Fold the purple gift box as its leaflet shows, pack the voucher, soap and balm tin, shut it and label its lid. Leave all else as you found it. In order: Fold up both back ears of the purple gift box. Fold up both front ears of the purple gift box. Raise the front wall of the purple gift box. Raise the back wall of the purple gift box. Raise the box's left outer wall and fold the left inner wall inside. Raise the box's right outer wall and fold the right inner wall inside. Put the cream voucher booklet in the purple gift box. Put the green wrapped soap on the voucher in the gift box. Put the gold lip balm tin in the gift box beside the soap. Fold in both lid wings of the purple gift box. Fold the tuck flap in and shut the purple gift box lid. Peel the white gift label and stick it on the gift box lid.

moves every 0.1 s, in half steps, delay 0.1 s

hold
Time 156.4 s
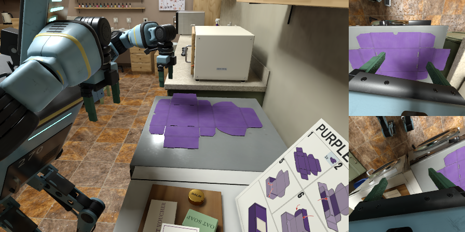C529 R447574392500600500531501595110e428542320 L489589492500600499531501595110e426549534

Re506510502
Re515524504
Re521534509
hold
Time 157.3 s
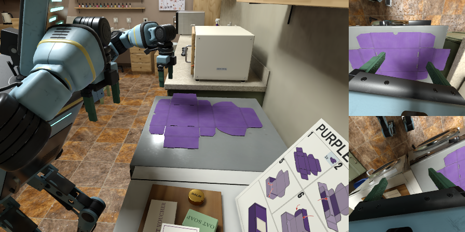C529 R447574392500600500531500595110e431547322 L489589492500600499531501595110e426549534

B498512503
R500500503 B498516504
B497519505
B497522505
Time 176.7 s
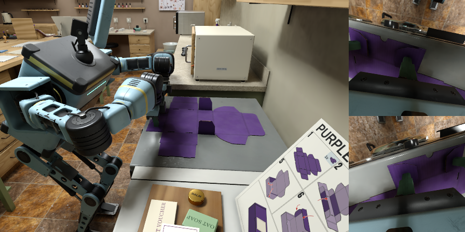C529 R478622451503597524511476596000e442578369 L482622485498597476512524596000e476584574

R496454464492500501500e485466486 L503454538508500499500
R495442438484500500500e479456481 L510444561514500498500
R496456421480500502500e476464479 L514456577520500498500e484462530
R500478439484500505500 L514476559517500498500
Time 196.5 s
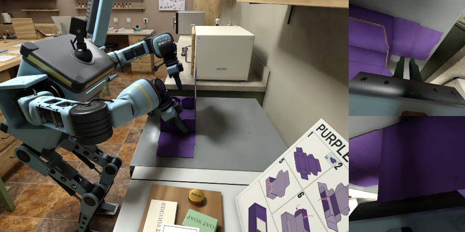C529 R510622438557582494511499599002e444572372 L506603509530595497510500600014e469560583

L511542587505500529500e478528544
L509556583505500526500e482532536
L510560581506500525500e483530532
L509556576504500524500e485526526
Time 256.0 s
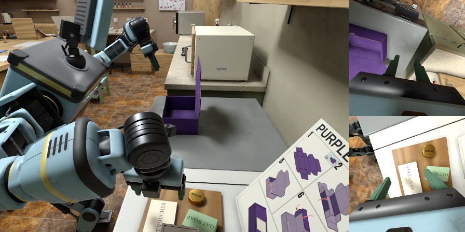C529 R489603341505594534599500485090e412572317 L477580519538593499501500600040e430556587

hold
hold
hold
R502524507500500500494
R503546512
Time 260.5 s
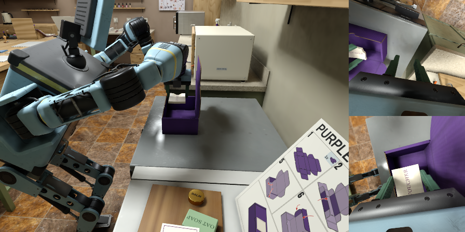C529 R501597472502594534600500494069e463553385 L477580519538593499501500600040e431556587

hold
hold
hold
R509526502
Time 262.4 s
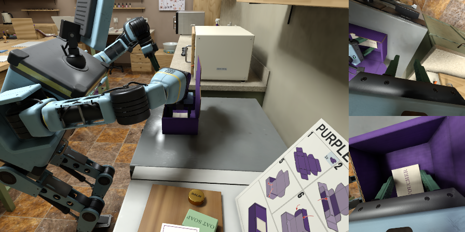C529 R504622473502594534600500494069e467565385 L477580518538593499501500600040e431556587

R500500500
R500486500500500500500
R500472500
R500464500
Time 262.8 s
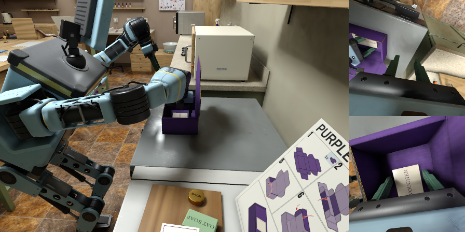C529 R504620473502594534600500495080e467564385 L477580518538593499501500600040e431556587

R500462500
R498450493497504500500
R494434482494508501500
R488428457492510501500e480448477
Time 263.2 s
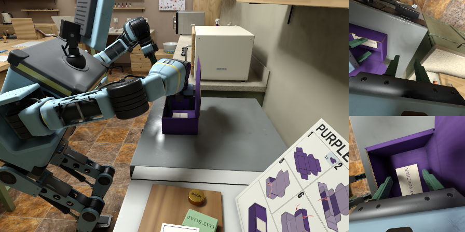C529 R504611472503594533600500493080e466561385 L477580518538593499501500600040e431556587

R480434434490512500500e473444456
R478450414490512500500
R478468412492512501500
R487486442
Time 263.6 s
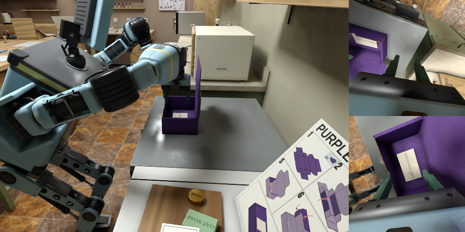C529 R499597455506597526598499483080e459549372 L477580518538593499501500600040e430556587

R495496481497502500500
hold
hold
R494498455497504500515
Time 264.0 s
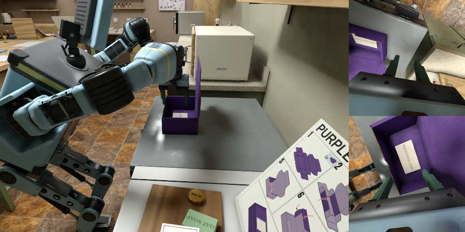C529 R498597452506597524598499482080e458549370 L477580519538593499501500600040e430556587

R486496411494508501500
R482498392493508502500
R484504394493508502500e459502425
R490506396493508502500e455504427
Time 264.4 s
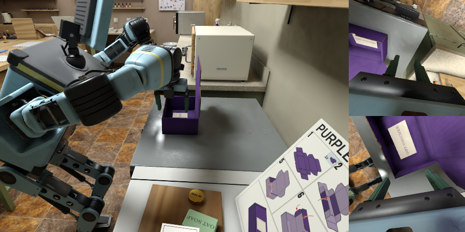C529 R496597431506598520597499476095e451549355 L477580518538593499501500600040e430556587

R494506394493508502500e463522433
R498508395493506502500e466536436
R502510393493506502500
R506510395493506502500
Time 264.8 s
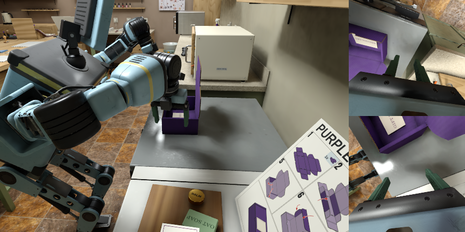C529 R495598408506599515596499471095e443555341 L477580518538593499501500600040e431556587

R510510396493506502500
R516508395493508502500
R520508396493508502500e471508472
R523506399493506502500
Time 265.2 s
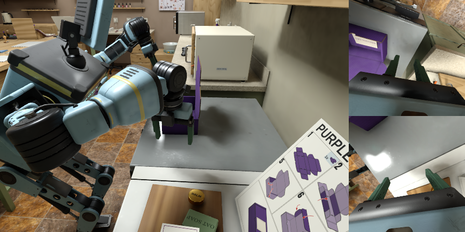C529 R498600386505599510594499466095e435559332 L477580518538593499501500600040e430556587

R528504400493506502500
R530504399495506503500
R533502399495506503500
R535502400493504502500
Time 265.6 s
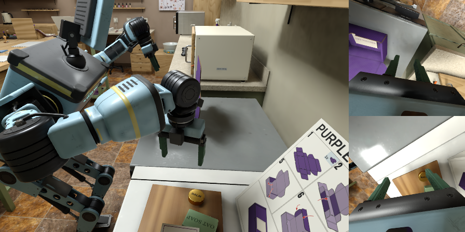C529 R505601364503600506593499462095e433561330 L477580518538593499501500600040e430556587

R534502402493504502500e508498506
R529506401493504502500e508498506
R524508402493504502500e509500507
R513512409495504503500
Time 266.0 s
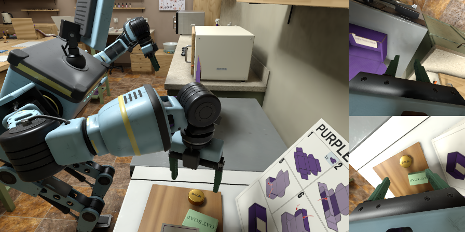C529 R511602342501600502592500460095e435562331 L477580518538593499501500600040e430556587

R506512424
R502508456497502500500
hold
hold
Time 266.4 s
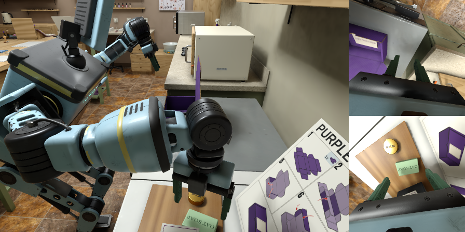C529 R512604331500600501591500458095e436563331 L477580518538593499501500600040e431556587

hold
hold
R504530501500502500496
R506560502500506500500
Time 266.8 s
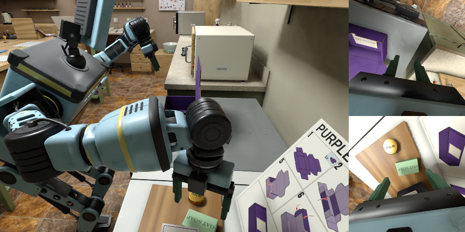C529 R512605332500600500591500458091e436563331 L477580518538593499501500600040e431556587

R504566501
R502552501
R499544502
R500538500
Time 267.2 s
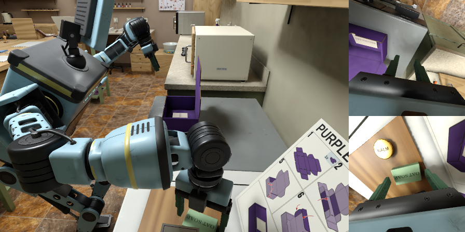C529 R513618332500600500590500456091e435569329 L477580518538593499501500600040e431556587

R501522498500502500500
R500508500
hold
hold
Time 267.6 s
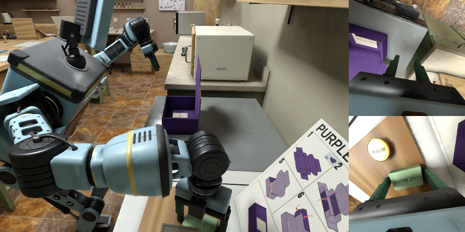C529 R513621332500600500589500455091e435570329 L477580518538593499501500600040e431556587

R500500500500500500460
R500500500500500500460
R500498500500500500460
R500498500500500500490
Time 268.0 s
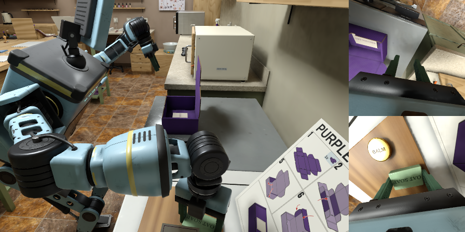C529 R513621332500600500589500455074e435570329 L477580518538593499501500600040e431556587

R501496506500498500490
R499482527500494497490
R497464553501490496500
R492460578501490496500e494478501
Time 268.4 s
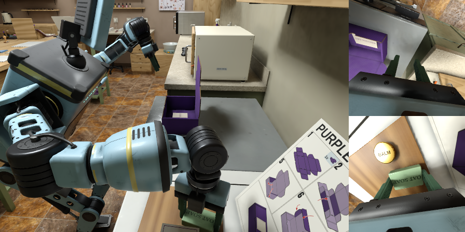C529 R512617337502600500591499459074e434568329 L477580518538593499501500600040e431556587

R492468595501492496500e501476506
R488474603501492496500
R486478603501492498500
R484478605501492498500
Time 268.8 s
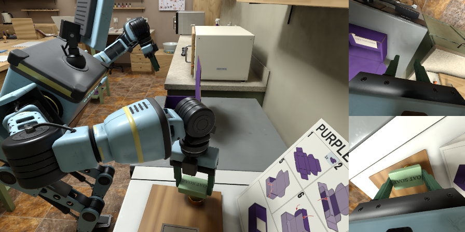C529 R510611359504600501593496465074e435564330 L477580518538593499501500600040e431556587

R484478605501492498500
R481478602501492498500
R478478602500492500500e523476528
R476478603500492500500e525474532
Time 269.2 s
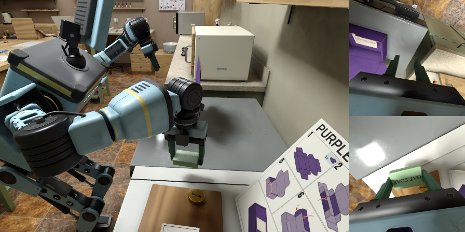C529 R505607381505600501595495470074e440560335 L477580518538593499501500600040e431556587

R476476603500492500500e527476537
R472474600500492500500e526476538
R471472599500492500500e527472544
R469472598502490501500e526468548
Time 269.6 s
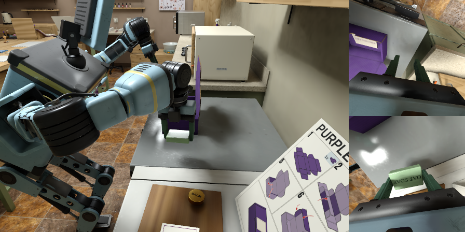C529 R499601403505600501597495476074e446555344 L477580518538593499501500600040e431556587

R471472599502488501500
R474474602499488502500
R481476602499490502500
R493482603500490503500
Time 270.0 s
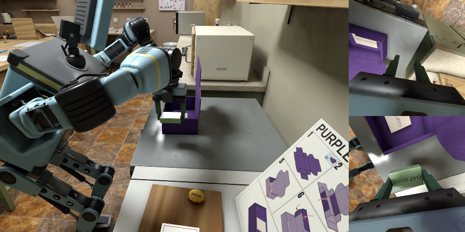C529 R494596425504600501599496484074e453549358 L477580518538593499501500600040e431556587

R502490605500490503500
R512498605500490503500e532490596
R517502605500492503500
R522506601500494503500
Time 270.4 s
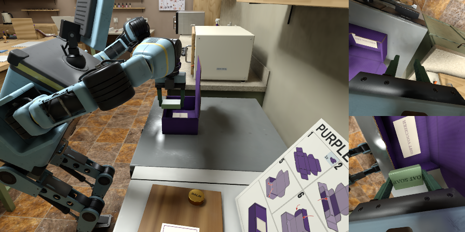C529 R496595448501600501600499491074e460547378 L477580518538593499501500600040e431556587

R525510601499496502500
R525510591499496502500
R521510577500496500500
R514506544
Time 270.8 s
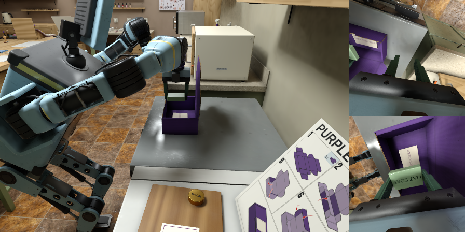C529 R500597466499600500600501494074e463549396 L477580518538593499501500600040e431556587

R506502515
hold
R500500497
hold
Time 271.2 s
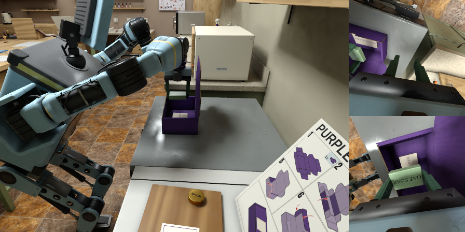C529 R501597470500600500600500494074e463551402 L477580518538593499501500600040e431556587

hold
R509524502
R516550505
R515566507
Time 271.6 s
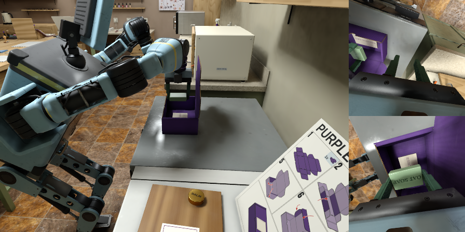C529 R503602470500600500600500494074e464554403 L477580518538593499501500600040e430556587

R509564505
R503562500e508522496
R501558498
R500546500
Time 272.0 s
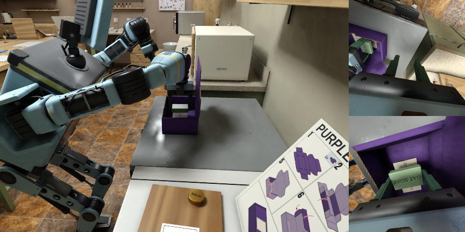C529 R504616470500600500600500494074e466559403 L477580518538593499501500600040e430556587

R500532500
R500514500
hold
R500500500
